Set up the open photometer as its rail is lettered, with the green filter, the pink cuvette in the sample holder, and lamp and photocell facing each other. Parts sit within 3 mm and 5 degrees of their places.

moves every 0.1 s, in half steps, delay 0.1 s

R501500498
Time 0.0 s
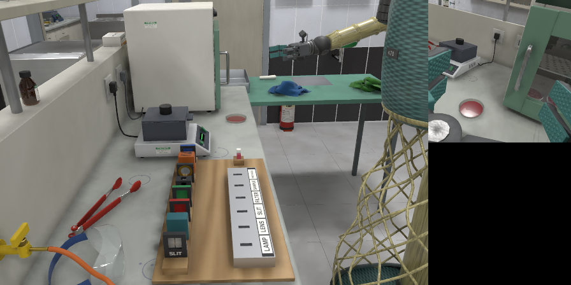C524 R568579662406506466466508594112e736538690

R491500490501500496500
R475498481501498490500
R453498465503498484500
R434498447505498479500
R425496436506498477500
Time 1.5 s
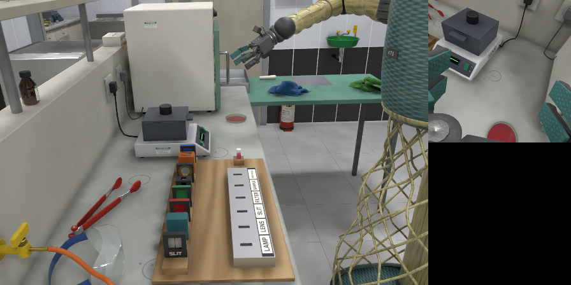C524 R522578614419551472472507596112e656532716

R447494410509506493500
R450496406508506494500
R453496403506506496500e346482451
R456494400506506496500
R460496401505508498500
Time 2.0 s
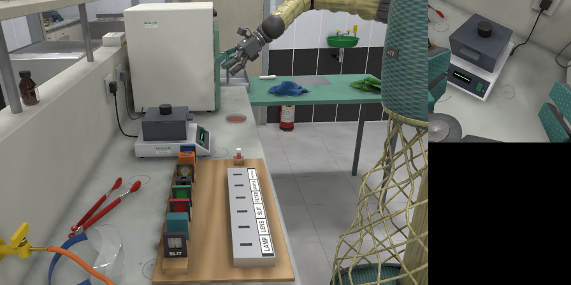C524 R508577589421558480477502597112e612525707

R464496401504508499500
R468496398504506499500
R470494397504506499500
R472494397504508501500
R477496397502508501500e397494401
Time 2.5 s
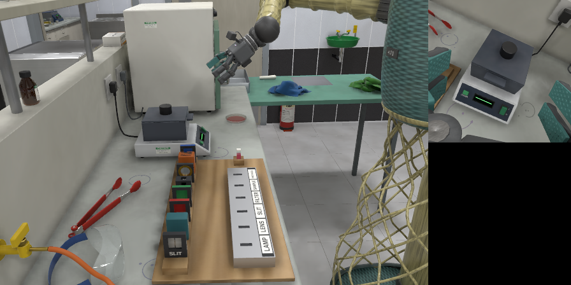C524 R498576561421560488484499599112e575520686

R481496396501508503500e406504398
R485496395501508503500
R489496392501508503500
R490498393499508504500
R493504392498508506500
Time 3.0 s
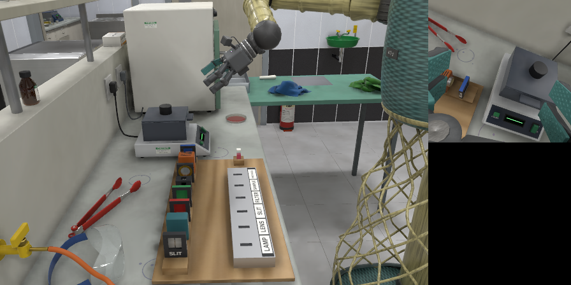C524 R494575532419558495492497600112e550519656

R496516401498508506500
R497530412498508506500
R497538435497506503500
R502538465497504503500
R503524486
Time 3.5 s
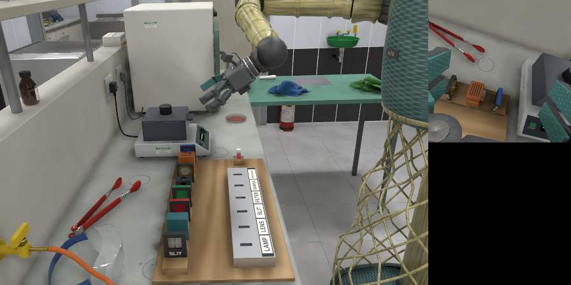C524 R492582510417555500500499600112e536524628

R503510499
R502502501
hold
R500500500500500500460
R497510497500500500460
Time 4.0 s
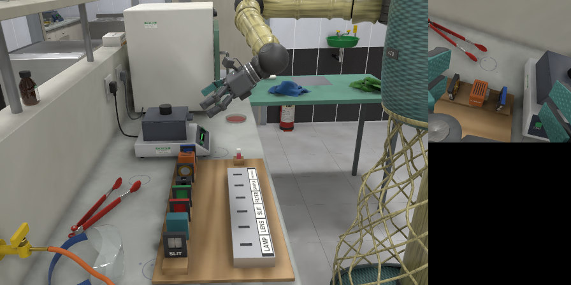C524 R493585509416554500500500600112e535526626

R492526493500500500460
R483550488500500500467e496536482
R475570481
R471582479
R470580483
